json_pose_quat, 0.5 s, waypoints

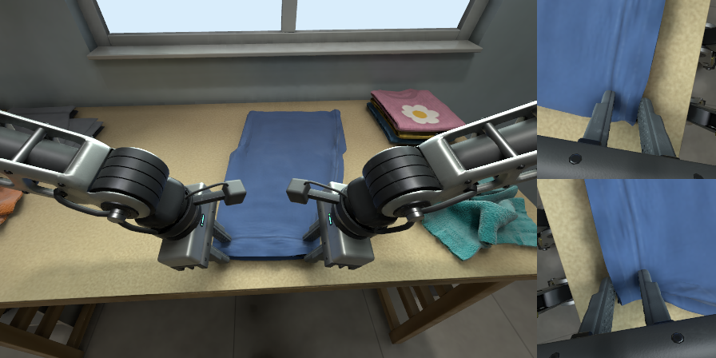R 330 -74 18, 15 31 -94, 99 0 15, 26. L 329 79 18, 15 -31 -94, -99 1 -16, 26. Base. Head 0 46. Camera 120 0 404, 70 0 -72, 0 -100 0
{"right": {"position": [0.330, -0.074, 0.018], "rotation": [0.057, -0.688, -0.704, -0.166], "gripper": 0.026}, "left": {"position": [0.329, 0.079, 0.018], "rotation": [0.057, 0.685, -0.707, 0.166], "gripper": 0.026}, "base": [0.000, 0.000, 0.000], "head": [0.000, 0.803]}

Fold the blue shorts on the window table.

{"right": {"position": [0.337, -0.075, 0.016], "rotation": [0.038, -0.685, -0.703, -0.185], "gripper": 0.013}, "left": {"position": [0.335, 0.081, 0.015], "rotation": [0.041, 0.680, -0.709, 0.182], "gripper": 0.012}, "head": [-0.007, 0.805]}
